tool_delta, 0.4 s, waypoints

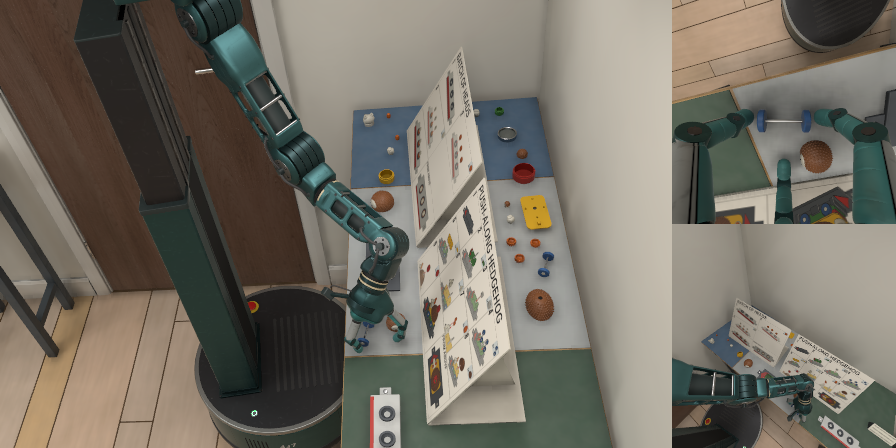R -90 1399 956, 0 100 0, 72 0 70, 80, tips 0 -48 152, 42 24 153, -42 24 152. Base. Camera 1417, -9 73 67, 99 12 0

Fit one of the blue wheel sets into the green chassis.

R500500500500500500473t500515500i487493500m512493500 B500500500
